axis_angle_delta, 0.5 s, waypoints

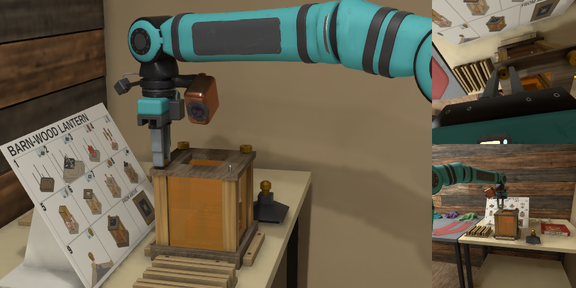R 728 -145 207, 0 0 -100, 15 -99 0, 23. Camera 160 847 518, 40 -88 -24, -91 -41 -2

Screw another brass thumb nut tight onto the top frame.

position: 0.1 0.0 0.0; rotation: 0.03 -0.11 0.99 3.8; gripper: 3.3
